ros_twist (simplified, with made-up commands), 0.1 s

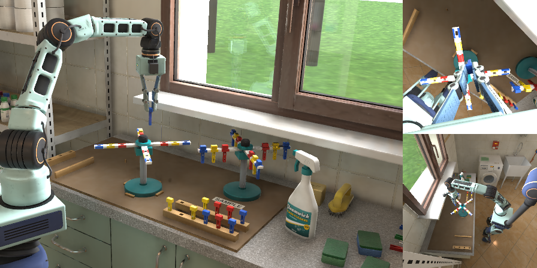R 555 181 1210, 0 0 -100, 95 -31 0, 13. Base. Camera -347 -1251 1695, 59 74 -33, 79 -61 4

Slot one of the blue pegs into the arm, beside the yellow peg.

twist: {linear: {x: 0.010, y: 0.213, z: -0.039}, angular: {x: -0.04, y: 0.00, z: -0.35}}
gripper: {position: 0.000}
cmd_vel: {linear: {x: 0.000, y: 0.000}, angular: {z: 0.00}}
